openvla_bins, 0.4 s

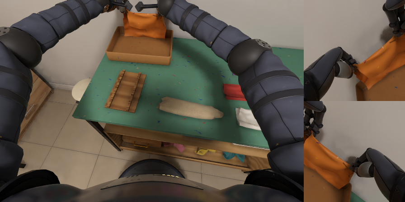R 43 -428 647, 2 2 100, -3 -100 2, 0, tips 12 48 123, 21 47 125, 1 52 128, -13 47 122, -28 49 109. L -127 -447 659, 11 3 99, -25 97 0, 0, tips 13 -47 121, 19 -57 127, 3 -55 125, -13 -48 122, -28 -51 110. Base. Head 0 58. Camera 1260, 0 -53 -85

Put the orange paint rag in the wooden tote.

125 152 132 121 127 128 0 128 128 128 128 128 128 128 128 128 128 128 128 128 128 128 125 152 131 120 127 128 0 128 128 128 128 128 128 128 128 128 128 128 128 128 128 128 128 128 128 128 128
